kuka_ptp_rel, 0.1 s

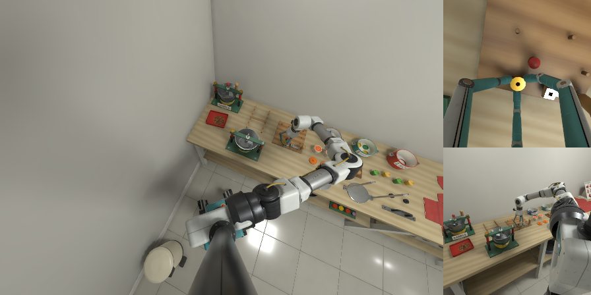R joints 49 91 -74 76 -83 64 -49, 371 -658 828, 0 0 -100, -85 -53 0, 23, tips 0 -17 199, 16 9 201, -16 9 200. Torso joints 390. Camera 47 -33 1892, 38 -12 -92, -32 -95 -1

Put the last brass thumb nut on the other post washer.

PTP_REL {A1 0.76, A2 1.15, A3 1.36, A4 2.09, A5 -0.56, A6 1.99, A7 -6.05}
GRIP(7.8)
